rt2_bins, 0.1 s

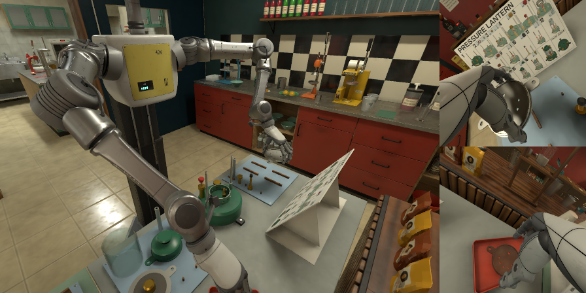R 809 -284 164, -7 11 -99, 100 0 -7, 58, tips 10 -1 134, 16 99 136, 6 47 80, -10 43 72. L 591 318 164, -5 0 -100, -100 1 5, 104, tips 10 2 135, 32 -116 129, 6 -123 128, -23 -118 125. Base. Camera 980 -506 700, -59 65 -48, 74 67 0

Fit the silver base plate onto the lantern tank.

0 113 136 134 139 127 128 143 128 130 128 128 125 128 128 128 128 128 128 128 124 112 138 128 128 127 31 128 128 128 128 128 128 128 128 128 128 128 128 128 128 128
